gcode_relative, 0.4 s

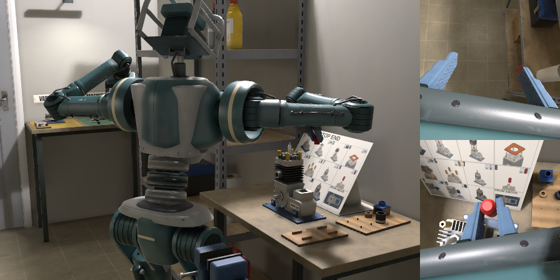R 510 -271 289, 64 -13 -75, -20 -98 0, 20. L 339 530 422, 46 49 -74, 72 -69 0, 95. Base. Camera -1178 -864 612, 83 52 -18, 53 -85 -1

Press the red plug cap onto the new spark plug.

T1 G91 G1 X-15.0 Y80.8 Z10.8 A0.3 B-0.3 C3.5 S7.9
